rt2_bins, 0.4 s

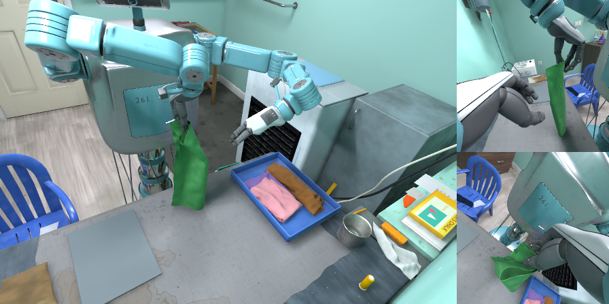R 357 6 371, 20 3 -98, -98 5 -19, 0, tips 14 37 126, 21 51 126, 2 52 127. L 461 139 358, -45 -25 -86, -31 94 -11, 30, tips 15 -24 124, 21 -69 125, 4 -70 125. Base. Camera 945 -253 814, -62 46 -64, 53 84 9

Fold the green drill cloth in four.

0 129 136 130 121 120 161 254 128 128 128 128 128 128 128 128 128 134 110 148 135 137 120 175 128 128 128 128 128 128 128 128 128 128 128 128
